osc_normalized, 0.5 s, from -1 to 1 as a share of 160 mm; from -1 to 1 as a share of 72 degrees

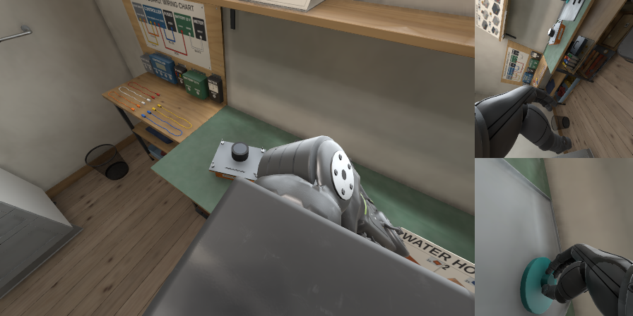R -64 -670 851, -38 -17 -91, 42 -91 0, 16, tips 12 21 104, 20 48 105, 5 51 104, -8 34 50, -18 33 45. L 496 402 1091, 42 3 -91, -9 100 0, 56, tips 13 -5 105, 20 -74 106, 5 -74 106, -8 -34 55, -18 -33 50. Base. Head -60 53. Camera 87 -63 1532, 30 -52 -80, -87 -50 0

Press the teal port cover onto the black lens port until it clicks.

[-0.001, 0.001, 0.184, 0.000, 0.000, 0.000, 0.97, -0.005, -0.044, 0.019, -0.002, 0.019, 0.007, -0.004, 0.019, 0.007, 0.001, 0.005, -0.008, -0.001, 0.007, -0.018, 0.001, -0.002, 0.000, 0.000, 0.000, 0.000, -0.40, 0.000, 0.000, 0.000, 0.000, 0.000, 0.000, 0.000, 0.000, 0.000, 0.000, 0.000, 0.000, 0.000, 0.000, 0.000, 0.000, 0.000, 0.000, 0.000, 0.000]
